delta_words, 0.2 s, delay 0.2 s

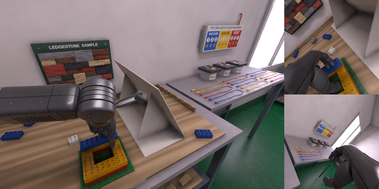R 383 66 257, 20 85 48, 33 -52 79, 50, tips 15 14 124, 24 79 125, 7 79 125, -10 40 66, -22 39 59. L -112 332 301, 5 100 -6, 44 -8 -89, 46, tips 15 -14 124, 23 -76 124, 6 -75 122, -10 -41 64, -22 -39 58. Base. Camera 426, 0 48 88, 100 1 0

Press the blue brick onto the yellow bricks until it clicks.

R near 1t500500500i500500500m500501500r500500500l500499500 L down 20 near 4 tipnear 1 open 7t500501500i501494501m500491505r500501501l501500502 B500500500
